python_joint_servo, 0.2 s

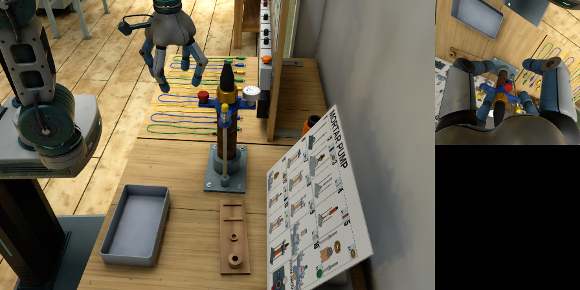R joints 53 -67 -5 95 -16 90 -37, 443 -38 344, 0 0 -100, 39 92 0, 83, tips 0 -48 158, 53 0 158, 0 53 158, -53 0 158. Torso joints 575. Base. Camera 542 -793 794, 0 74 -67, 100 -1 -1
arm.servo_j([0.926, -1.176, -0.080, 1.657, -0.284, 1.567, -0.638])
arm.gripper.move(0.083)
arm.move_thumb(0.000, -0.048, 0.158)
arm.move_index(0.053, 0.000, 0.158)
arm.move_middle(0.000, 0.053, 0.158)
arm.move_ring(-0.053, 0.000, 0.158)
torso.move(0.575)
base.move(0.000, 0.000, 0.000)

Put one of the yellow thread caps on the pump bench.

arm.servo_j([0.883, -1.135, -0.078, 1.641, -0.114, 1.580, -0.727])
arm.gripper.move(0.061)
arm.move_thumb(0.000, -0.036, 0.158)
arm.move_index(0.041, 0.000, 0.158)
arm.move_middle(0.000, 0.041, 0.158)
arm.move_ring(-0.041, 0.000, 0.158)
torso.move(0.574)
